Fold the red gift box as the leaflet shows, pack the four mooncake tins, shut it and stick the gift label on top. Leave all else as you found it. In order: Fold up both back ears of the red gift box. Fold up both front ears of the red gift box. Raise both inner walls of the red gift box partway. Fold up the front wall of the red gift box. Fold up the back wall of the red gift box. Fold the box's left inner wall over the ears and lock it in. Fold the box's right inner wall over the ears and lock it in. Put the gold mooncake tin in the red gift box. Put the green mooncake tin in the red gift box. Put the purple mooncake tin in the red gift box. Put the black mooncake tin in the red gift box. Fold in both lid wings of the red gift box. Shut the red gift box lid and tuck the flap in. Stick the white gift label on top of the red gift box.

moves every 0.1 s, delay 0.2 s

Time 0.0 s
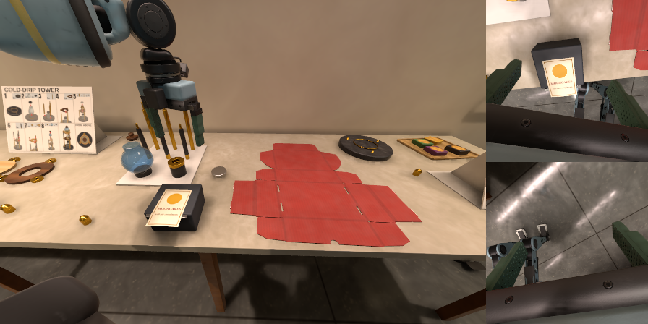C535 R624556246501600500593499462110e620505169 L459546340499600501592501462110e397497294 E522535

hold
E491500
E468501
E435501
E401502
E375502
E362502
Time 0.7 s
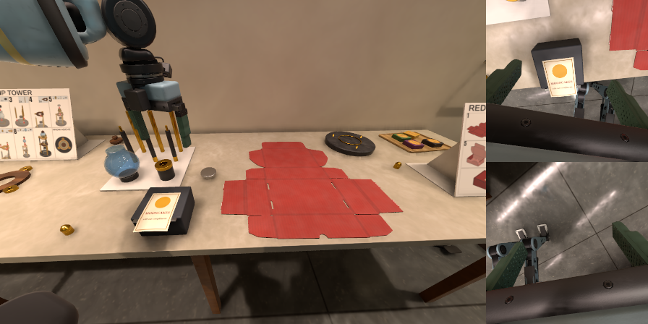C535 R622556260501600500596499473110e625505182 L447546336499600501596501472110e391497283 E516535

E363502
E379502
E408501
E444501
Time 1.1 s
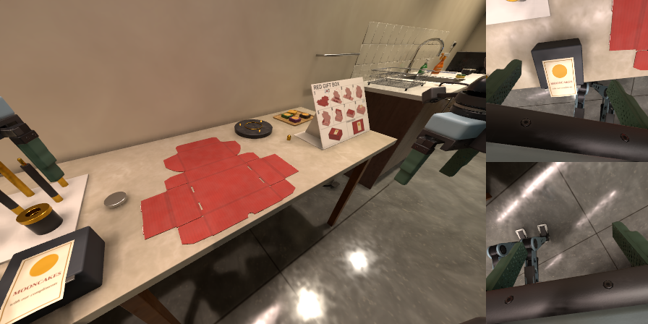C536 R586556320501600500596499527110e630505256 L398546293499600500596501527110e378497219 E484536

hold
hold
hold
hold
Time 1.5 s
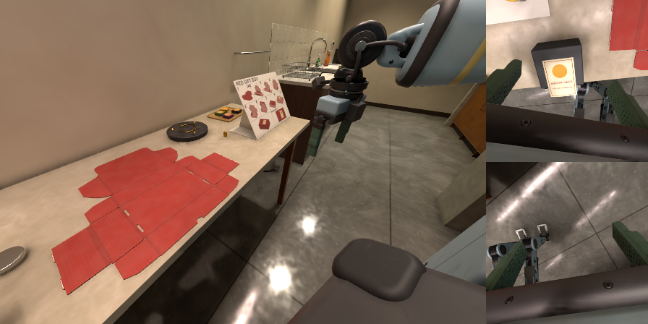C536 R553556343501600500583499556110e614505296 L383546259499600500583501556110e386497182 E466536

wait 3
R500496500e501500501 L500496500e502495500
R500490500e502497502 L500490500e504487499
R500484500e502490502 L501483500e506479499
R501478500e502484500 L501478500e506475499
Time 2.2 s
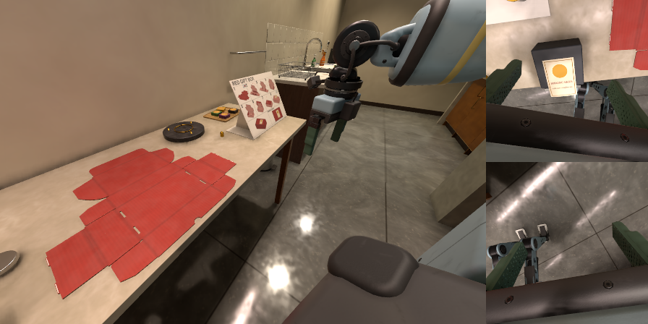C536 R552555344501600500582499557110e614505298 L382545258499600500583501556110e387496181 E465536

R501474500501500500500e501480499 L500474499e507473499
R500473500e500479499 L500473500501500500500e506474499
R500476500e500479499 L500475500e505476499
R500478500e500479499 L500479500e504477500
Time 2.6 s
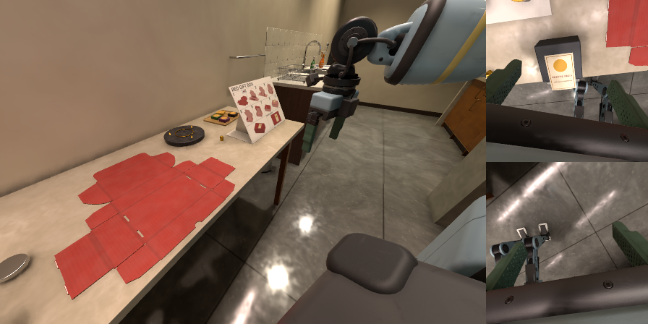C536 R551554346500600501582499557110e613507300 L381544259499600500583501556110e389494182 E465536

R500479500e500479499 L500479500e504477501
R500478500e500478499 L500478500e504477500
R500477500e500477498 L500477500e504477500
R500477500e500477498 L500477500500500501500e504477500
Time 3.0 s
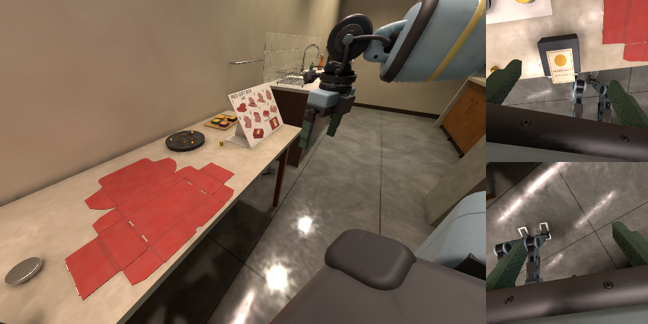C536 R550553348500600501582499557110e612506301 L380543261499600501583500556110e390492184 E465536

R500479500e500477498 L500479500e504477500
R500480500e500477498 L500479500e504477500
R500480500500500501500e500477498 L500480500e504477500
R500479500e500476498 L500480500e504477501
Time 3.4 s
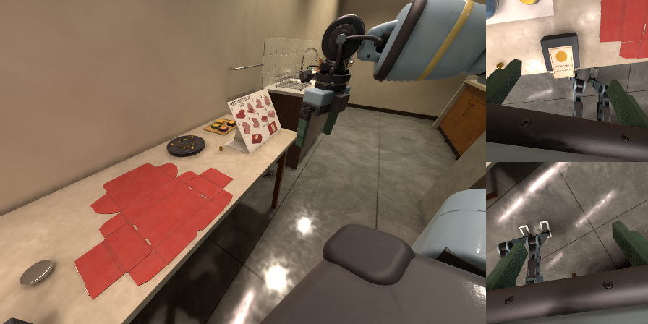C536 R548553350500600501582499557110e609507304 L378543264498600501583501556110e389493187 E465536

R500481500500500500500e499475498 L499482500e504477501
R499486500e498476499 L499487501e503479502
R499494501499500499500e498483501 L499495501499500499500e501486503
R499500501 L499501501
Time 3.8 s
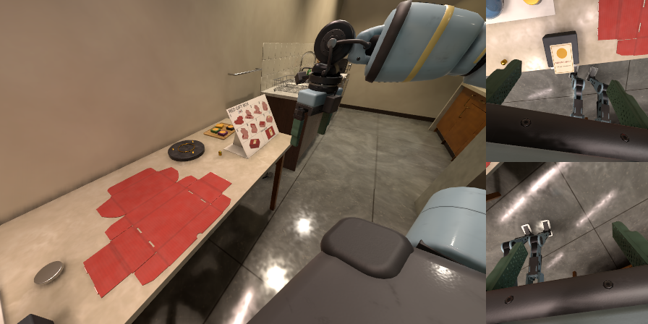C536 R545555354500600501582500557110e607507306 L376545268498600501583501556110e389494191 E465536

hold
hold
hold
hold
